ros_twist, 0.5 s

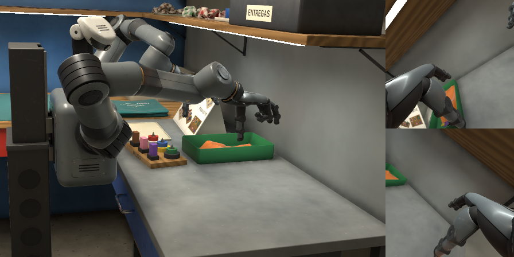R 490 -279 229, 35 6 -94, 92 17 35, 96, tips 17 -13 122, 29 102 125, 6 107 125, -13 40 67. L 427 -1 233, 34 3 -94, -93 -10 -34, 96, tips 17 13 122, 29 -102 125, 6 -107 125, -13 -41 67. Base. Camera -147 -1466 549, 34 91 -24, 94 -34 5

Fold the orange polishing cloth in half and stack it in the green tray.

right_twist: {linear: {x: -0.008, y: -0.013, z: -0.001}, angular: {x: 0.01, y: 0.01, z: -0.03}}
right_gripper: {position: 0.096}
right_thumb: {thumb_x: 0.000, thumb_y: 0.000, thumb_z: 0.000}
right_index: {index_x: 0.000, index_y: 0.000, index_z: 0.000}
right_middle: {middle_x: 0.000, middle_y: 0.000, middle_z: 0.000}
right_ring: {ring_x: 0.000, ring_y: 0.000, ring_z: 0.000}
left_twist: {linear: {x: -0.002, y: -0.010, z: 0.002}, angular: {x: 0.01, y: 0.00, z: -0.03}}
left_gripper: {position: 0.096}
left_thumb: {thumb_x: 0.000, thumb_y: 0.000, thumb_z: 0.000}
left_index: {index_x: 0.000, index_y: 0.000, index_z: 0.000}
left_middle: {middle_x: 0.000, middle_y: 0.000, middle_z: 0.000}
left_ring: {ring_x: 0.000, ring_y: 0.000, ring_z: 0.000}
cmd_vel: {linear: {x: 0.000, y: 0.000}, angular: {z: 0.000}}
